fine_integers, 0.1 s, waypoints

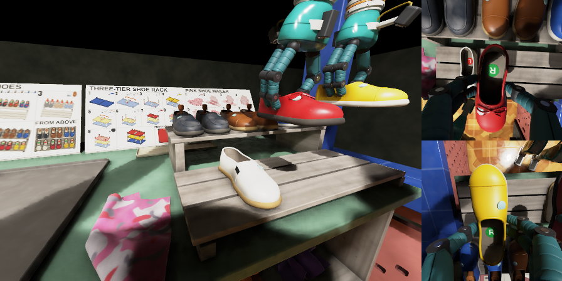R 562 -316 226, 0 1 -100, -36 93 1, 45, tips 0 -32 145, 12 31 146, -12 30 147. L 501 -150 202, 20 7 -98, 35 -94 1, 45, tips 0 31 145, 12 -30 146, -12 -32 146. Base. Head 0 15. Camera 190 0 203, 97 0 -26, 0 -100 0
56213,-31569,22624,-5716,30853,95,4503,0,-3153,14513,1152,3125,14638,-1152,2994,14659,50121,-15017,20201,-30428,-5500,-3296,4519,0,3126,14519,1151,-3002,14631,-1151,-3204,14630,0,0,0,-5,2626

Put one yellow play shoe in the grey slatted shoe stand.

56321,-31616,17571,-5575,30974,154,3049,0,-661,13722,1151,1160,14139,-1152,1076,14161,50471,-14933,14949,-30423,-5498,-3168,3107,0,531,13625,1151,-1044,14060,-1152,-1153,14142,-2,18,2,44,2646
